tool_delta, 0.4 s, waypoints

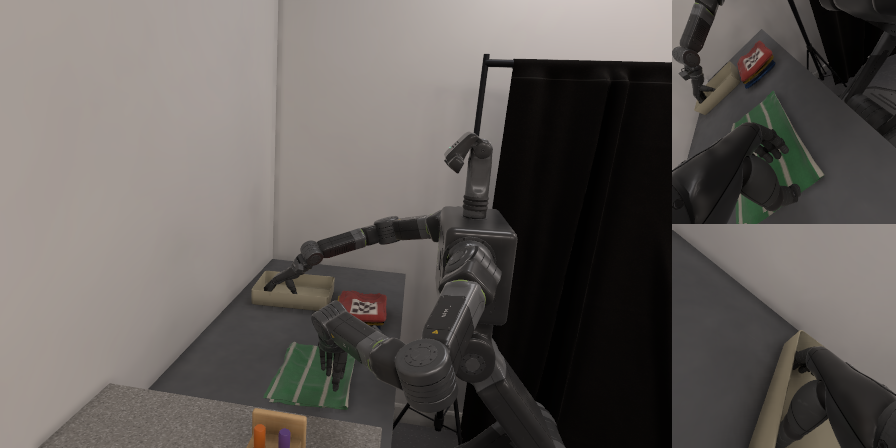R -163 738 1622, 0 100 0, -98 0 19, 96, tips 15 -11 122, 21 106 124, 4 106 125, -13 107 122, -28 104 102. L 42 691 1058, -1 99 -10, -14 -11 -99, 47, tips 15 -16 125, 21 -78 126, 4 -78 125, -12 -78 122, -27 -80 109. Base. Camera 760, 1 26 97, 100 -6 0

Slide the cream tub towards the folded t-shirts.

R541499500500500501500t501503501i500500500m500500500l500500500 L500500500500500500501t500499500i500500500m501501500r500500500l500500500 B500500500
